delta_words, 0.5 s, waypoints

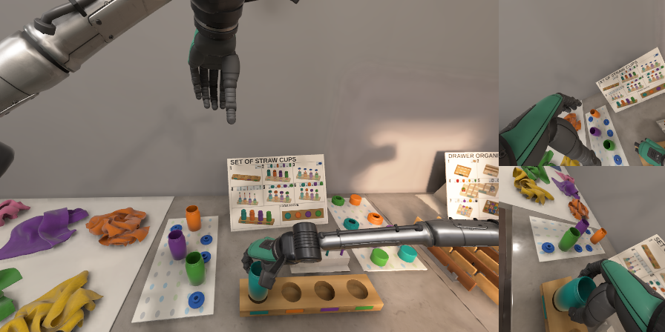R 29 518 344, 0 100 0, -73 0 69, 48, tips 16 14 124, 24 77 125, 6 76 125, -10 43 56, -22 42 51. L -47 88 396, 0 100 0, 29 0 -96, 96, tips 15 12 123, 21 -106 124, 4 -106 125, -13 -107 122, -28 -104 102. Base. Head -17 27. Camera 636, 0 47 88, 100 0 0

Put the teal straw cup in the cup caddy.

R left 1 down 22 away 1 tipaway 1 close 15t501523496i499488498m500489497r500500500l500500500 L right 0 B500500500
